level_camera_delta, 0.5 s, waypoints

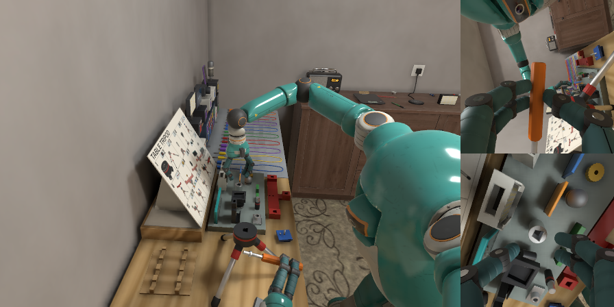R 40 632 1011, 5 100 2, 90 -6 43, 42, tips 0 -30 145, 12 29 147, -12 29 146. L 129 540 486, 33 -10 94, -26 95 20, 10, tips 0 14 144, 12 -14 146, -12 -14 146. Base. Camera 747, 1 47 88, 100 -1 0

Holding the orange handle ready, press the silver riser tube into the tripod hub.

R500498504500500500501t500500500i500500500m500500500 L500498504500500500490t500470483i500528485m500529484 B500505500
